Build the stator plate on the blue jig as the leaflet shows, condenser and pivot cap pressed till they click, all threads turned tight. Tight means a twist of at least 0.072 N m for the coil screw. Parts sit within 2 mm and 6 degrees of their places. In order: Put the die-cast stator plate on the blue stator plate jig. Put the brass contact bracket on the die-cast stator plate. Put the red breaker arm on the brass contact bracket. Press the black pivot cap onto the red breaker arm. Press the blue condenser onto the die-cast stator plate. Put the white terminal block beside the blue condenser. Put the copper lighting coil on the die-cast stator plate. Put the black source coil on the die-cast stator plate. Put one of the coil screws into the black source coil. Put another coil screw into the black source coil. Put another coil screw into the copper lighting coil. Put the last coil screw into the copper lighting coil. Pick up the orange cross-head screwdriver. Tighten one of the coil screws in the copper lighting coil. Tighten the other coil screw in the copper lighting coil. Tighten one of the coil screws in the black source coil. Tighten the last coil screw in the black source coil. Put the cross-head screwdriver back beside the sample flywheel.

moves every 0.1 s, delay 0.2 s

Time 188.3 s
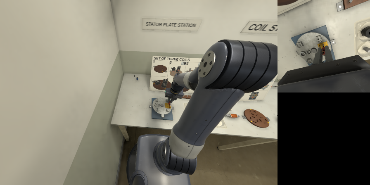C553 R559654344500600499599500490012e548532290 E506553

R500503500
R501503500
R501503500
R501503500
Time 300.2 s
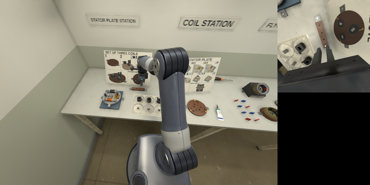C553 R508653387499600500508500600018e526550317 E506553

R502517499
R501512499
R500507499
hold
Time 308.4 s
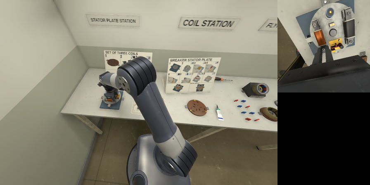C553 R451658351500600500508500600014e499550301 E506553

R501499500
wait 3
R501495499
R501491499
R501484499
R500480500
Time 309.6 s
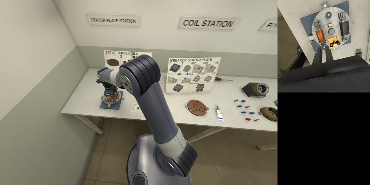C553 R451649351500600500508500600014e501547299 E506553

hold
hold
B500499500
B501494500
B503485500
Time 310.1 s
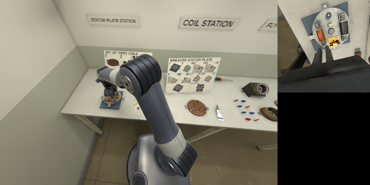C553 R451648351500600500508500600014e501547298 E506553

B506473500
B508463500
B509454500
B511446500
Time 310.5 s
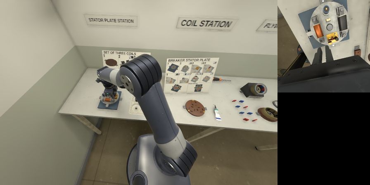C553 R452648351500600500508500600014e502546298 E506553

B512442499
B513438499
B513436500
B513435500
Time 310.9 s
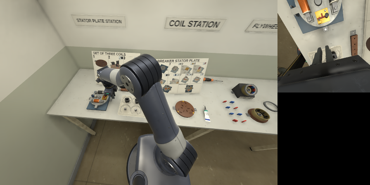C553 R452648351500600500508500600014e505546299 E506553

B513437500
B512443500
B511448500
B509456500
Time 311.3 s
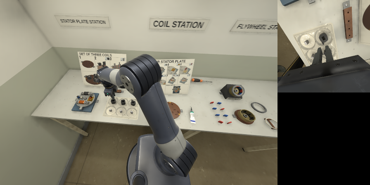C553 R451648351500600500508500600014e501547298 E506553

B507465500
B505475500
B503487499
hold
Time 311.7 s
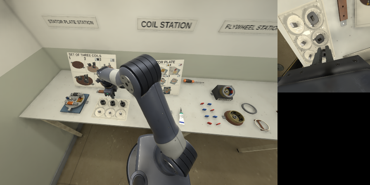C553 R451648351500600500508500600014e502547299 E506553

hold
hold
hold
hold
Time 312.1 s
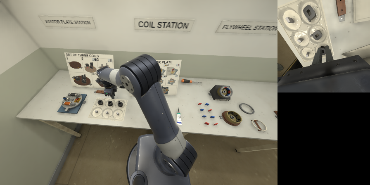C553 R451648351500600500508500600014e501547298 E506553

R505499500
R510498501500500500529
R520497502501501500500
R531496503
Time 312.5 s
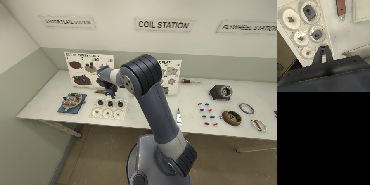C553 R453648352500600500508500600014e502546298 E506553

R543495505501501501500
R551495506502501501500
R556494507502501500500
R561494507502502500500
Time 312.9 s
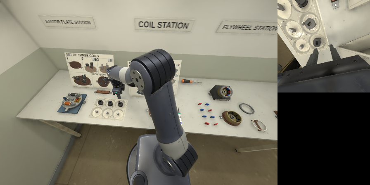C553 R470647354499600502510498600043e512540296 E506553

R562494508502502500500
R561493507
R561493508502501500500
R562494508502502500500
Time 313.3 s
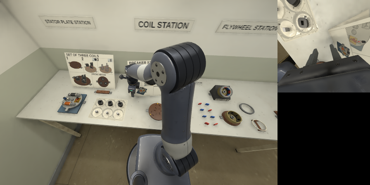C553 R496644357499600505512495599043e525535293 E506553

R562494508502502499500
R562494508502502499500
R562494508502502500500
R561494508502501500500
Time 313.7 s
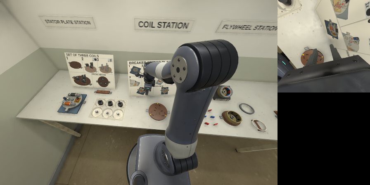C553 R526641362498600508515492599043e535532290 E506553

R561494508502501500500
R561494508502502500500
R562495509502502500500
R563495510502502499500
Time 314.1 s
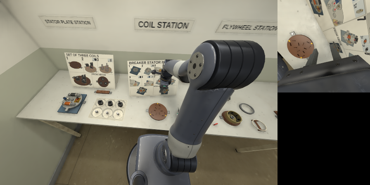C553 R552639365498599511517489598043e544532290 E506553

R563495510502501499500
R560496512502501500500
R559499517
R555503523
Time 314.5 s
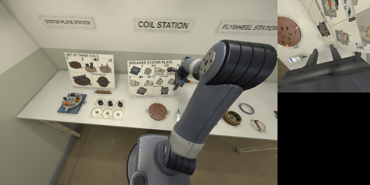C553 R579637370498599514519487597043e554535294 E506553

R552507531501499499500
R545511537501498499500
R539514542500497498500
R535516544499496498500
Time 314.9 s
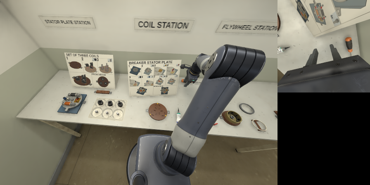C553 R598640382498599514517487598043e566545306 E506553

R532518543500496498500
R527519538500497498500
R521519531500497498500
R517520526500497498500
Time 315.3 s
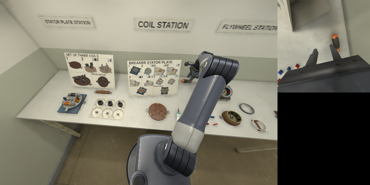C553 R612648400499599512512488599043e575563321 E506553

R511518517
R506516510501499499500
R503511505
R501507502
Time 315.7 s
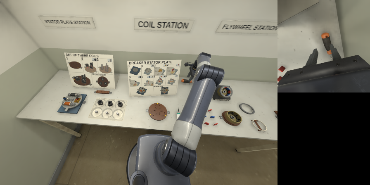C553 R618657408501599512508488599043e579577328 E506553

R500503500500500500500
hold
hold
hold
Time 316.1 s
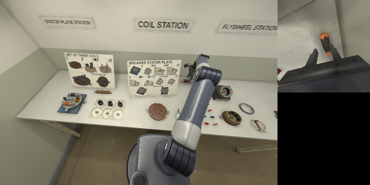C553 R618658409501599512508488599043e580578329 E506553

hold
hold
R498499499
hold
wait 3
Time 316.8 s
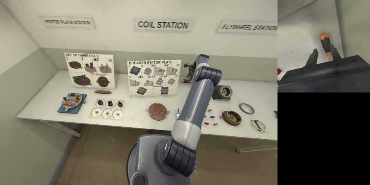C553 R618658409501599512508488599043e579578329 E506553

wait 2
R498500501
R495502504
R492506506
R492509507500501500500
R494512506
R496515503
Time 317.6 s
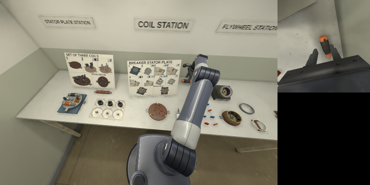C553 R615660411501599512508488599043e578581331 E506553

R498514501
R499512500
R499509500
R500505499
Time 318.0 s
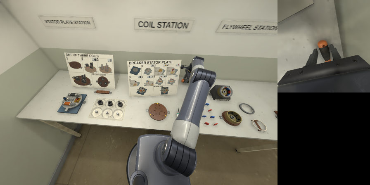C553 R614666412501599512509488599043e578584333 E506553

R500501499
R500500499
hold
R500499499500500500460
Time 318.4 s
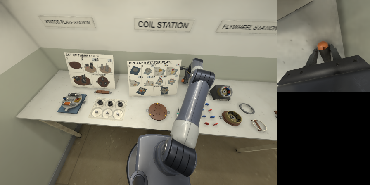C553 R614668413501599512509488599043e578585333 E506553

R500499499500500500460
R500499499500500500461
hold
hold
hold
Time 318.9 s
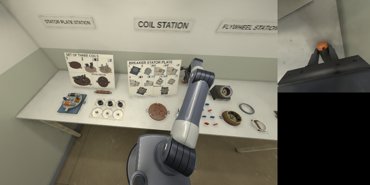C553 R614668413501599512509488599033e578585333 E506553

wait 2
R500498499
R500496499
R500493500
R499490499
R498487497
R497483493
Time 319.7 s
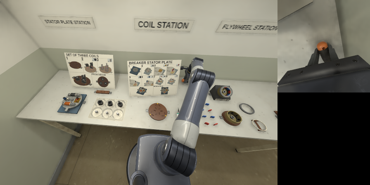C553 R614666413501599512509488599033e578584333 E506553

R495479486500499500500
R492473480500498500500
R488468471500498502500
R484464463500498503500
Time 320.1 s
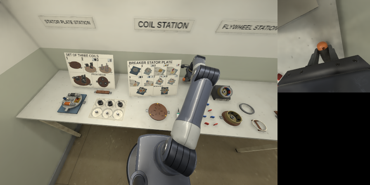C553 R612658407500599512508488599033e576573328 E506553

R480464457500498504500
R475467454500498506500
R468471454499498507500
R462475457499499508500
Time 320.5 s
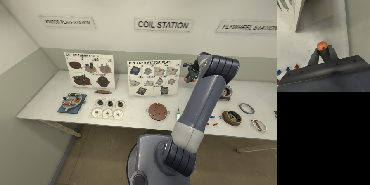C553 R604643390494599513506487599033e571553314 E506553

R454482465499500508500
R447487472499500508500
R440490479498500508500
R439493485498500508500
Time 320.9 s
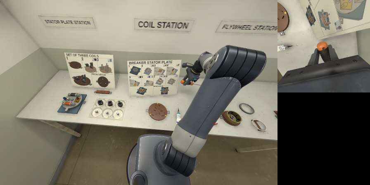C553 R584635375483598512507489599033e562540300 E506553

R436495488498500508500
R438496489498501508500
R443497491498501507500
R453498493498500506500
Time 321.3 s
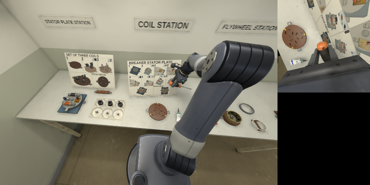C553 R557633369472596510508492599033e553535294 E506553

R466499494499500505500
R480499496
R491499498
R497499500500500501500
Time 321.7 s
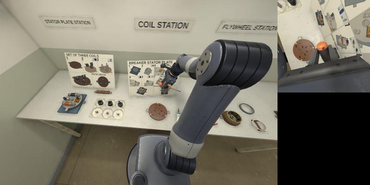C553 R542633367466594508509494599033e548533292 E506553

hold
hold
hold
hold
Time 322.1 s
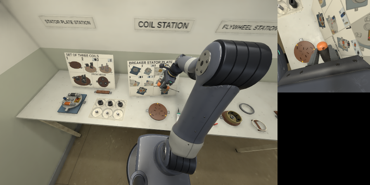C553 R541633367465593508509495599033e548533292 E506553

R501500500
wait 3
B500501500
B499506500
B498513500
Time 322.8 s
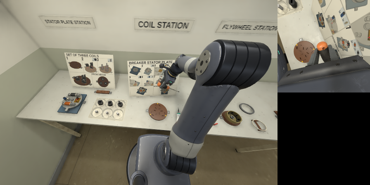C553 R541633367465593508509495599033e548533292 E506553

R499499499 B498520500
B497526500
B496531500
B495538500
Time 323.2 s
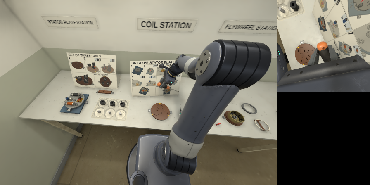C553 R541633367465593508509495599033e548533292 E506553

B494544499
B493549499
B493553500
B493557500
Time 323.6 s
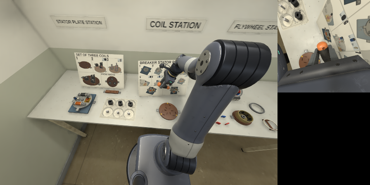C553 R541633367465593508509495599033e548533292 E506553

B492562500
B492565500
B491569499
B491569499
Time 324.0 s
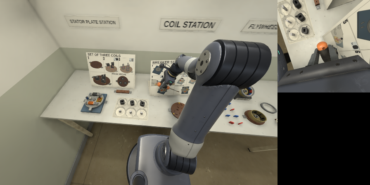C553 R541633367465593508509495599033e548533292 E506553

B491571500
B491572500
B490574499
B490573499
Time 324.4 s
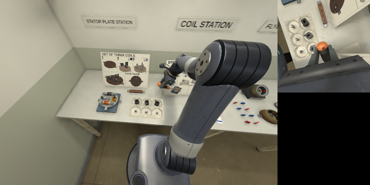C553 R541633367465593508509495599033e548533292 E506553

B491572500
B491570500
B491567500
B491566499
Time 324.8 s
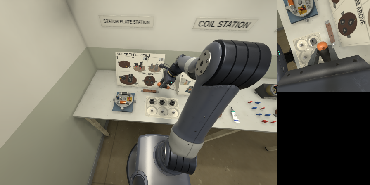C553 R542633367465593508509495599033e549533292 E506553

B492561499
B493557500
B493554500
B494549500
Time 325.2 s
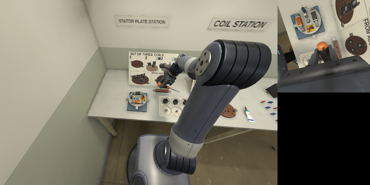C553 R541633367465593508509494599033e548533292 E506553

B495544500
B495538500
B496531500
B497526499
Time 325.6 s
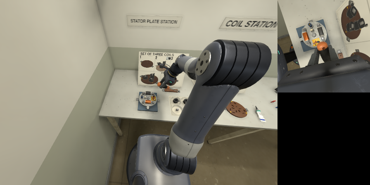C553 R542633367465593508509495599033e549533292 E506553

B498519499
B498513500
B499506501
hold
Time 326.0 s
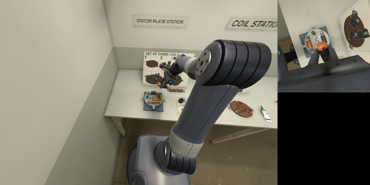C553 R542633367465593508509495599033e549533292 E506553

hold
R500497499
R499493499
R497485498
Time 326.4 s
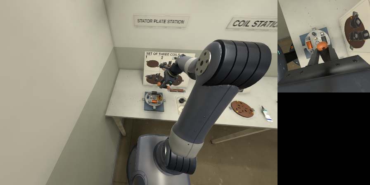C553 R541633367465593508509495599033e548533292 E506553

R493480497500500502500
R482478493500499504500
R469478488499499506500
R456482483499499508500
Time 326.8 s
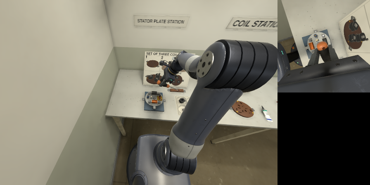C553 R537625366462592508509495599033e546531288 E506553

R448488480499499510500
R444492479499499510500
R443494479499499508500
R442496479499499507500
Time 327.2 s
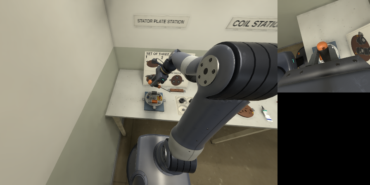C553 R513619357450586506508498600033e542529280 E506553

R441498478500499507500
R442500478500499507500
R444502478499499506500
R450506481499499505500
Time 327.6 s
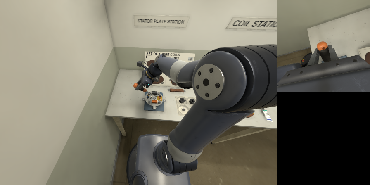C553 R490619349443582505507499600033e538528275 E506553

R458511484500500504500
R472517489
R485522494500500501500
R494526497
